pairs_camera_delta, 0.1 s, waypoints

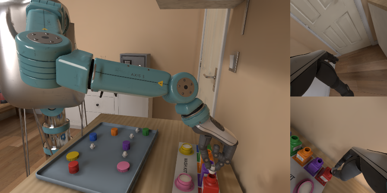R 175 174 435, -3 96 29, 97 9 -20, 1, tips 15 34 124, 16 56 126, 7 45 63. L -284 -7 1326, -2 96 28, -93 9 -37, 96, tips 15 12 123, 21 -106 124, 4 -106 125. Base. Camera 419, 2 -96 -28

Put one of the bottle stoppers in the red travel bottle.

R: position x=+1 y=+2 z=+0 rotation rx=-0.1 ry=+0.3 rz=+0.0 grip=-1 thumb thumb_x=+1 thumb_y=+10 thumb_z=-3 index index_x=+1 index_y=-11 index_z=-4 middle middle_x=+0 middle_y=-1 middle_z=+0 | L: position x=+0 y=+0 z=+0 | base forward=+0 left=+0 turn_left=+0.0
